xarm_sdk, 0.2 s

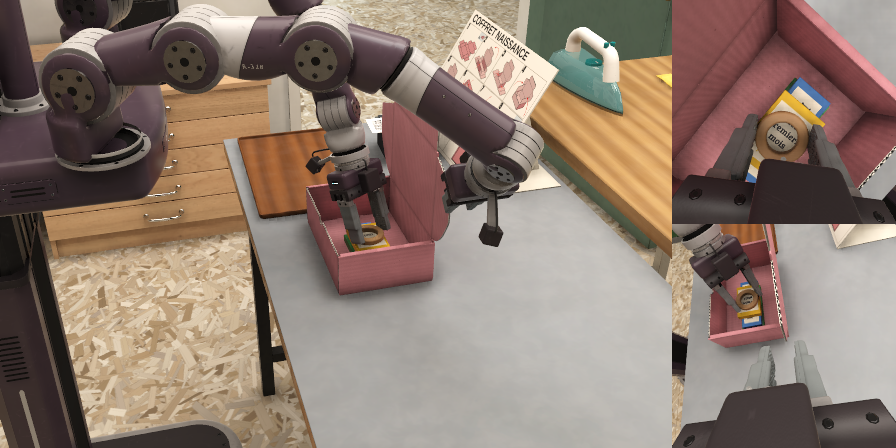R 575 -252 1015, 0 71 -71, 100 0 0, 24. L 487 -58 862, 18 -30 -94, -87 -50 0, 56. Base. Camera 147 -1266 1632, 19 83 -52, 97 -23 -2
right.set_servo_cartesian([575.1, -252.2, 1015.0, 179.7, -45.0, 90.4])
right.set_gripper_position(219)
left.set_servo_cartesian([487.2, -58.0, 861.6, -179.7, -20.3, -60.1])
left.set_gripper_position(508)
base.move(0.0, 0.0, 0.0)

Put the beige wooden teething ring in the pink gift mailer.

right.set_servo_cartesian([575.5, -251.3, 1015.7, 179.7, -45.0, 90.4])
left.set_servo_cartesian([486.5, -56.0, 860.8, -179.8, -20.2, -60.0])
left.set_gripper_position(416)
